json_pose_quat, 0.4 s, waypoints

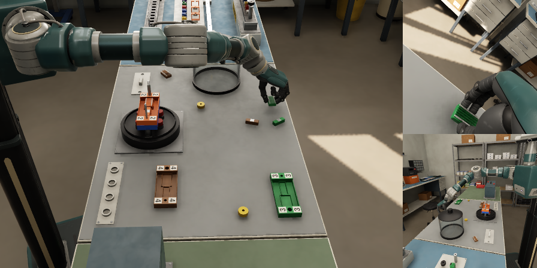R 723 -141 44, 0 0 -100, 97 -26 0, 19, tips 16 30 124, 24 65 125, 6 64 126, -9 40 61, -20 39 55. Base. Camera 105 -1089 832, 28 71 -65, 93 -37 0
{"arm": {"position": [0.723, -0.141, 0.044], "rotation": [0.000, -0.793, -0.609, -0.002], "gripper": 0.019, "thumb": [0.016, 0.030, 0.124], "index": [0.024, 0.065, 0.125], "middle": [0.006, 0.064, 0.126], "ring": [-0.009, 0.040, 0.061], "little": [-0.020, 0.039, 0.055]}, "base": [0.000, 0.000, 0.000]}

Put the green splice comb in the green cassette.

{"arm": {"position": [0.683, -0.235, 0.059], "rotation": [0.001, -0.800, -0.600, -0.002], "gripper": 0.004, "thumb": [0.016, 0.046, 0.119], "index": [0.023, 0.057, 0.123], "middle": [0.005, 0.055, 0.122], "ring": [-0.009, 0.041, 0.057], "little": [-0.021, 0.040, 0.052]}}
